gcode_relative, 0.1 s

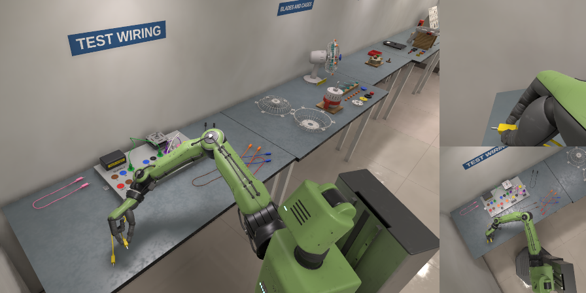R 478 -340 87, -2 73 -68, 97 18 16, 1, tips 15 33 124, 17 55 125, 6 44 66, -10 41 58. Base. Camera 423 297 957, -29 -74 -61, -95 30 9

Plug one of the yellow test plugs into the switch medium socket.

G91 G1 X0.8 Y-3.9 Z24.2 A-0.9 B-4.2 C3.0 S0.3
M100 (thumb) 0.5 3.1 -1.5
M100 (index) 0.6 -3.0 -1.5
